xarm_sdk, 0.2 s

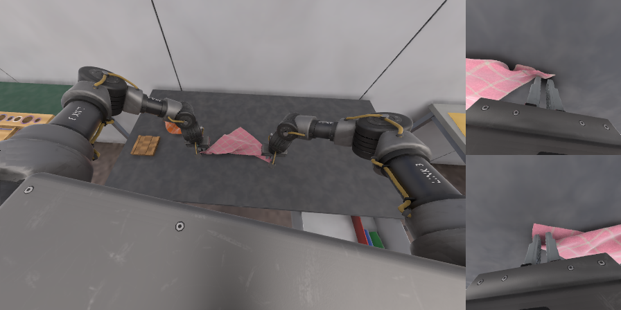R 543 -89 815, 20 4 -98, -14 99 1, 11. L 518 270 815, 21 3 -98, -15 99 0, 12. Base. Head 12 60. Camera 114 14 1522, 49 10 -87, 21 -98 0
right.set_servo_cartesian([543.0, -89.3, 815.3, 179.5, 11.6, -171.9])
right.set_gripper_position(87)
left.set_servo_cartesian([518.1, 269.8, 815.2, -179.8, 12.0, -171.5])
left.set_gripper_position(94)
base.move(0.0, 0.0, 0.0)
head.move(12.0, 60.0)

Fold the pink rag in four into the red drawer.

right.set_servo_cartesian([524.0, -97.4, 813.2, 179.7, 8.6, -171.9])
left.set_servo_cartesian([497.0, 271.4, 812.1, -180.0, 9.1, -171.5])
